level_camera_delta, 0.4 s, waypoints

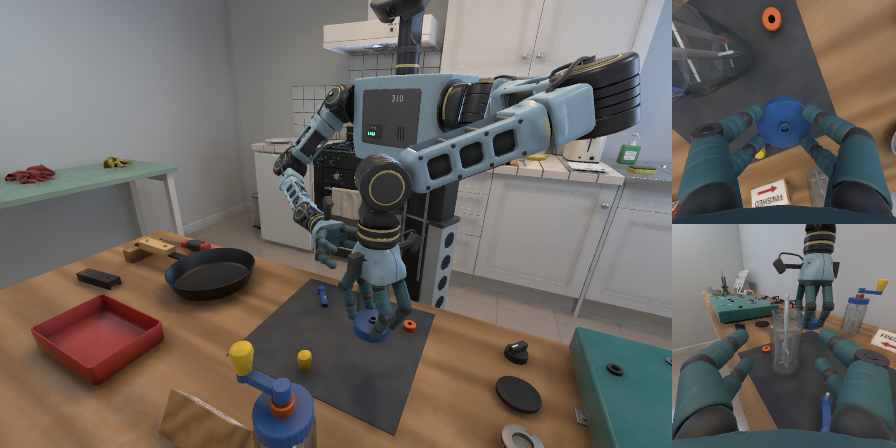R 33 305 594, 47 3 -88, -88 -3 -47, 73, tips 19 -45 131, 19 45 131, -19 45 131, -19 -45 131. L 60 322 402, 0 100 -1, 57 0 -82, 37, tips 20 25 130, 19 -28 131, -19 -28 131, -19 26 130. Base. Camera 410, 0 37 93, 100 -1 0

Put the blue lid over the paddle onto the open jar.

R530524438499505495501t500499499i500501499m500501499r500499500 L495420553501483499483t498473489i500543478m500543477r500458477 B500500500
